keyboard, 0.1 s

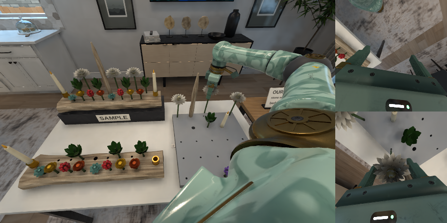R 233 416 577, 0 100 0, -45 0 -89, 83. L -500 296 -168, 0 100 0, -73 0 -68, 110. Base. Head -43 44. Camera 605, 0 70 72, 100 0 0

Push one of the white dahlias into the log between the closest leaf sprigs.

R> a1 r22 x5
